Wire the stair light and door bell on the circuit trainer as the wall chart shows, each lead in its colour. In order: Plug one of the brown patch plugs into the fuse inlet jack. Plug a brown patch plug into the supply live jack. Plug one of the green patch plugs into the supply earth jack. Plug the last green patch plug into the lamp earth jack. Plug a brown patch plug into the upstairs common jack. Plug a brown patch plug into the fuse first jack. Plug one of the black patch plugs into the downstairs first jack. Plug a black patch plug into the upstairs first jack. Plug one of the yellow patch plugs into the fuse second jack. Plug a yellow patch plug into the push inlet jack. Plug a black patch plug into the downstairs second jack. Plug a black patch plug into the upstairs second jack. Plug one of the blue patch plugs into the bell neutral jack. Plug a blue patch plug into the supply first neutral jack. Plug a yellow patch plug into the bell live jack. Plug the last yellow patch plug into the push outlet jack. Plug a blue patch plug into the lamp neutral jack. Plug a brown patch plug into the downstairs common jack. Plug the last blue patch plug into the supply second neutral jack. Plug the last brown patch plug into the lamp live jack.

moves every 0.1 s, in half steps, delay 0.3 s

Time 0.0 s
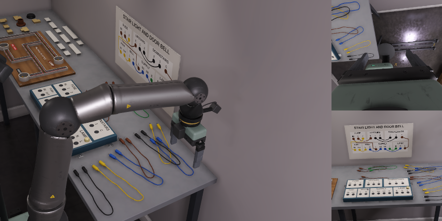C536 R533707479500600500555500417110e450650442

hold
B500502500
B500508500
B500517500
B500526500
B500533500
B500540500
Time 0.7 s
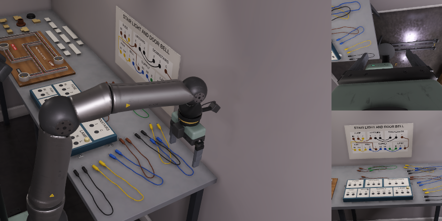C536 R531707482500600500555500417110e448650445

B500546500
B500553500
B500558500
B500562500
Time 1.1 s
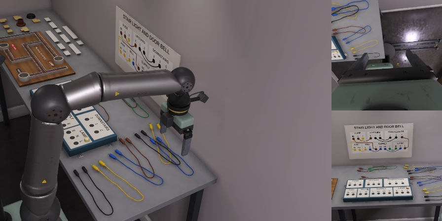C536 R520707499500600500555500417110e439650459

B500565500
B500567500
B500568501
B501569501
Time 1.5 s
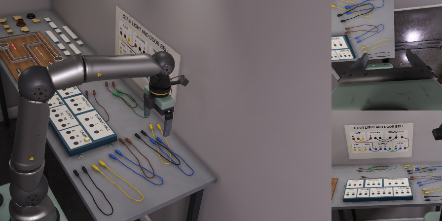C536 R504707522500600500555500417110e424650482

B501569500
B500567500
B500564500
B500560500
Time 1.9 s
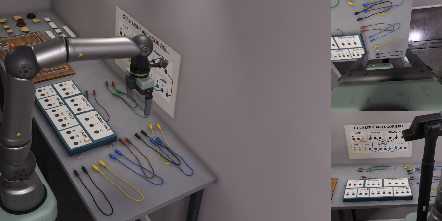C536 R487707548500600500555500417110e407650508

B500556500
B500551500
B500545500
B500538500
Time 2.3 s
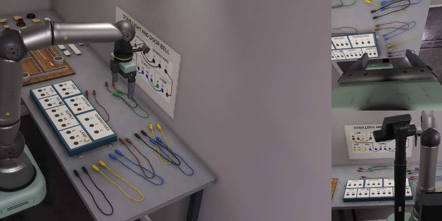C536 R473707570500600500555500417110e392650530

B500530500
B500522500
B500515500
hold
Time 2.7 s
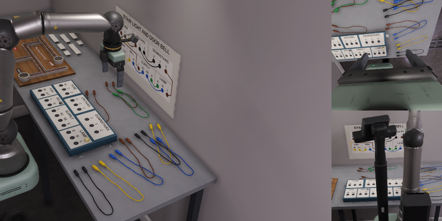C536 R464707582500600500555500417110e382650545

hold
hold
hold
hold
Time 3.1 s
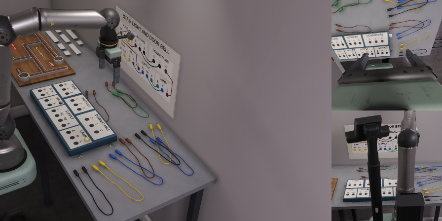C536 R463707585500600500555500417110e380650548

hold
R500502500
R500510500e500510500
R500522500e500524500
R500536500e500536500
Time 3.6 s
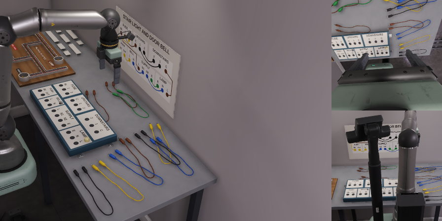C536 R463707585500600500555500417110e380650548

R500546500e500540500
R500550500e500540500
R500546500e500540500
R500540500e500540500
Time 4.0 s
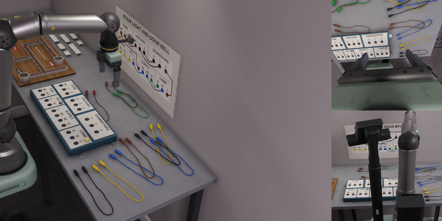C536 R463714585500600500555500417110e380657548

R500538500e500540500
R500540500e500540500
R500540500e500540500
R500538500e500540500
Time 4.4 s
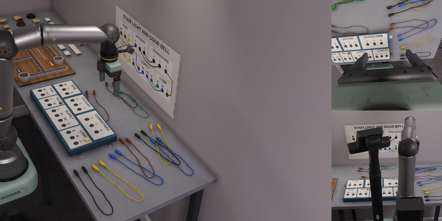C536 R463724585500600500555500417110e380665548

R500540500e500540500
R500540500e500540500
R500538500e500540500
R500538500e500540500
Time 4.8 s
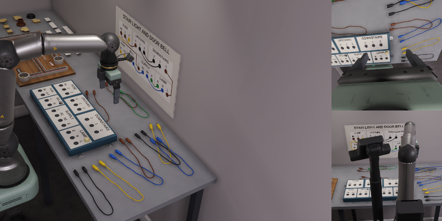C536 R463734585500600500555500417110e380674548

R500534500e500540500
R500524500e500536500
hold
hold
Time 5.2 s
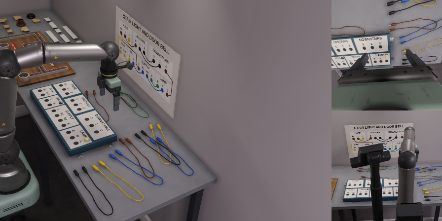C536 R463742585500600500555500417110e380683548

hold
hold
hold
E498500
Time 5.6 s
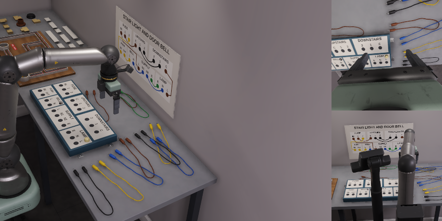C536 R463743585500600500555500417110e380686548

E481498
E452496
E421493
E404492
E408493
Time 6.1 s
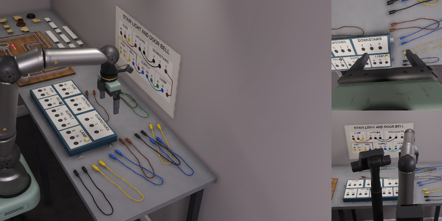C536 R463743585500600500555500417110e380686548

E433495
hold
hold
hold
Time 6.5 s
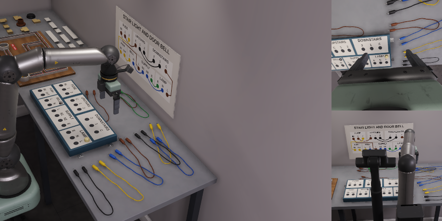C536 R463743585500600500555500417110e380686548

hold
hold
hold
R499500502500500500460
R496500509499504502460
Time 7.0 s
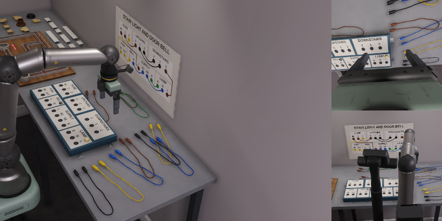C536 R463743585500600500555500417110e380686548

R491500520498510504460
R486500538495518507460
R480500552493528512467
R478500562493534517500
R476500568495538517500
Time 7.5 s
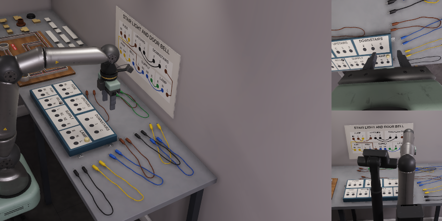C536 R461743588498600499550500414045e382686549

R473500573495540517500
R473500575496542520500
R473500580498544521500
R471500583500546522500
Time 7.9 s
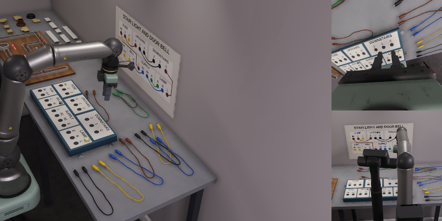C536 R456743602485599496526500403026e390689557

R469500589501550522500
R468500593504552526500
R467504595507554525500
R468512597510556524500
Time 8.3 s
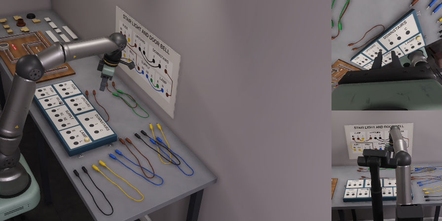C536 R450743621469595503491500400026e397693565

R468524597514556523500
R472536592517556522500
R474550582517558520500
R479566571520558519500
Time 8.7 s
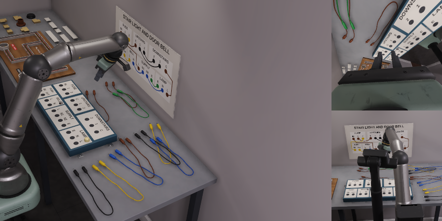C536 R442745642457587523452500412026e399695569

R483580556522556516500
R489586541523554512500
R496584524522550509500
R502580512519546506500
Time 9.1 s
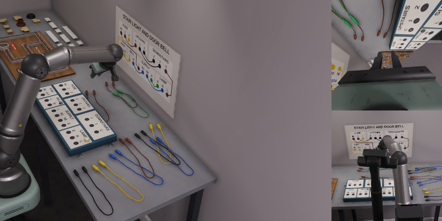C536 R436759661462574555417499444026e395693568

R502560501514534502500
R501538498508522501500
R503522499
R501510498502504501500
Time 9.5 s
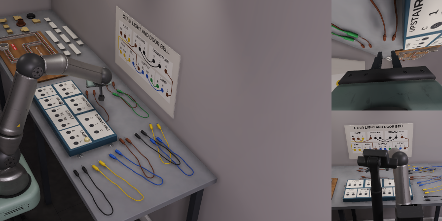C536 R436775665480563575403500474026e393692565

hold
R500500500501500498500
hold
hold
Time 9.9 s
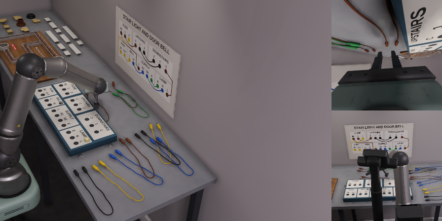C536 R436778664483561577402499479026e394692565

R497504507496500500500
R494512519492500499500
R492524534486500496500
R491534542483500495500
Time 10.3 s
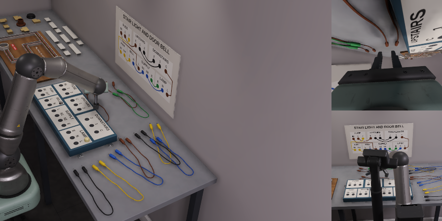C536 R436779665483561577402500479026e394692566

R492538536486498496500
R495534522492500499500
R499522508
R499510502
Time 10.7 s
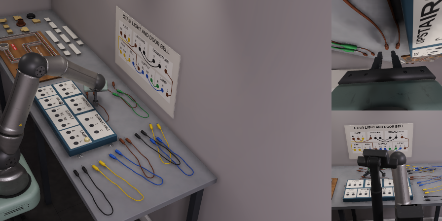C536 R434784672485569570402500478026e396695573

R501504498
hold
R500500500
R500500500500500500474
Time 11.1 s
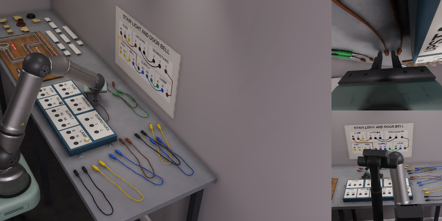C536 R434789674485571569402500479026e397696575

hold
hold
hold
hold
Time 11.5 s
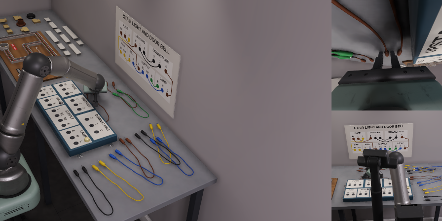C536 R434789674485571569402500479012e397696575

hold
R500486500496498498500
R500470500490496498500
R497452501478492495500
R495440502467488491500
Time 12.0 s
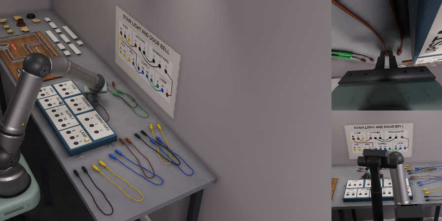C536 R434788674485572568402500478012e396696575

R491430501462486488500
R489426500458486487500
R483424499456486486500
R474424500455486483500
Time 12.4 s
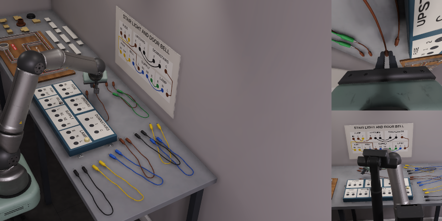C536 R433775674485586549405500470012e390695577

R463432500456486481500
R454440502458486482500
R443456502462486482500
R436474501464486483500
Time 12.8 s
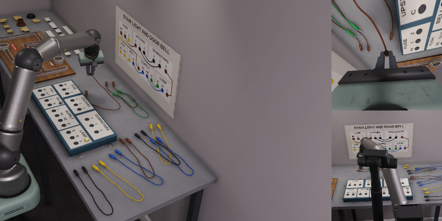C536 R427758674493598517408500460012e386698586

R435488501466486483500
R436500503468486482500
R436508501470488483500
R436516501471488481500
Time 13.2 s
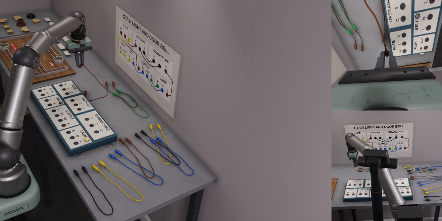C536 R414751674506599489413500450012e379703596

R443526502469488481500
R448536500469488481500
R459548500472488479500
R468554499473488478500
